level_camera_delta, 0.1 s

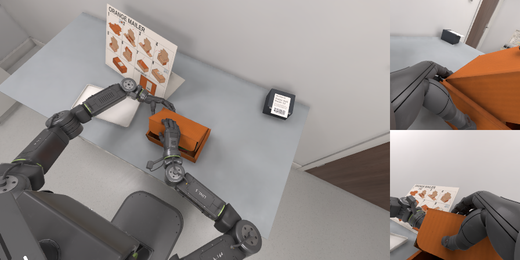R -114 691 300, -45 56 70, 32 -63 71, 42, tips 11 12 104, 18 67 105, 4 67 105, -10 67 102, -23 69 92. L -126 792 406, 38 50 -78, -90 0 -43, 81, tips 12 11 103, 18 -89 104, 4 -90 105, -11 -90 102, -24 -88 86. Base. Camera 851, 2 92 39, 100 -2 0

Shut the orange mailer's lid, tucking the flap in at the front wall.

R490515500511501498499t497502500i500501500m500501500r500501500l500501500 L500500499500500500500t500500500i501500500m500500500r500500500l500500500 B500500500
